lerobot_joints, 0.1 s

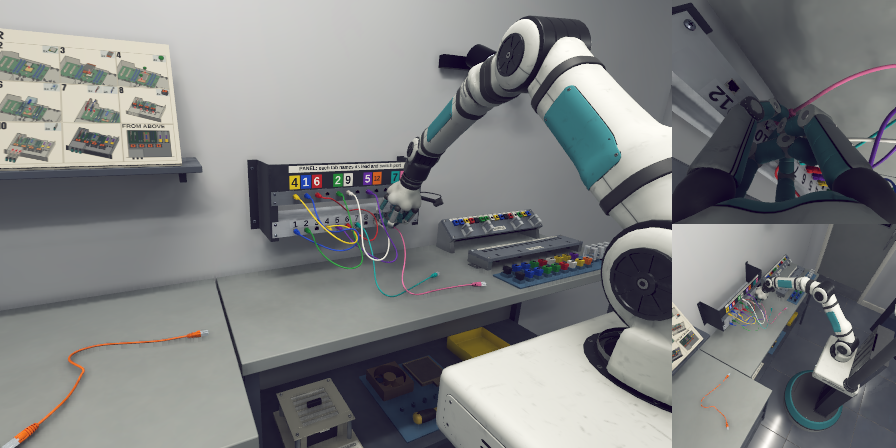R joints 13 41 79 14 35 -120, 791 -139 1018, 45 3 -89, -12 99 -3, 7, tips 0 -5 141, -14 5 115, 6 10 138, -7 17 141, 20 7 90. Torso joints 703. Base. Camera -78 449 1308, 87 -40 -27, -41 -91 2
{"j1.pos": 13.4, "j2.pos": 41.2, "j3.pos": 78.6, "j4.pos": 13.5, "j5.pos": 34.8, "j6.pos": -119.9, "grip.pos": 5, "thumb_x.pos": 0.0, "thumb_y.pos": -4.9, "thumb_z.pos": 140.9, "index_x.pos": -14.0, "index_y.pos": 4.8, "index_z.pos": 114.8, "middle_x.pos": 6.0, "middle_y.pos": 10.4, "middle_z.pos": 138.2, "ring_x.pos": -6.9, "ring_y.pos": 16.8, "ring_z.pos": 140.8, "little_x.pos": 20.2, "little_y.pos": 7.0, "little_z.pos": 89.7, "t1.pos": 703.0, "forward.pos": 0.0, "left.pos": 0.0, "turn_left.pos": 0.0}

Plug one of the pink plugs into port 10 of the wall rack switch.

{"j1.pos": 13.5, "j2.pos": 41.3, "j3.pos": 78.3, "j4.pos": 13.4, "j5.pos": 35.0, "j6.pos": -120.0, "grip.pos": 0, "thumb_x.pos": 0.0, "thumb_y.pos": 10.2, "thumb_z.pos": 128.1, "index_x.pos": -18.5, "index_y.pos": 6.0, "index_z.pos": 107.2, "middle_x.pos": 1.7, "middle_y.pos": 0.8, "middle_z.pos": 130.9, "ring_x.pos": -3.3, "ring_y.pos": 1.7, "ring_z.pos": 132.1, "little_x.pos": 19.6, "little_y.pos": 6.7, "little_z.pos": 92.6, "t1.pos": 702.9, "forward.pos": -0.1, "left.pos": 0.0, "turn_left.pos": 0.0}
